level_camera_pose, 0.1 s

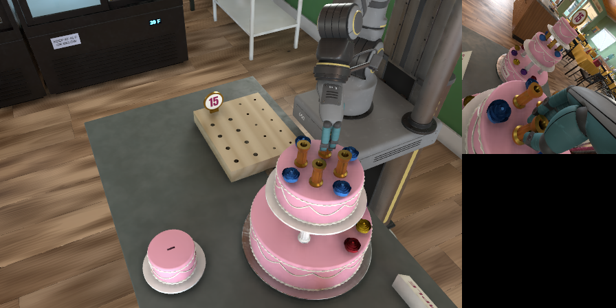R 176 523 557, 0 100 0, -22 0 -98, 10, tips 13 27 104, 20 50 105, 6 50 105. Base. Camera 1571, -1 70 71, 100 2 0
R544631389500600500478500402010t500500500i500500500m500500500 B500500500

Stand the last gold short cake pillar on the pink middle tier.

R544633389500600500478500402000t502517494i498491496m499492496
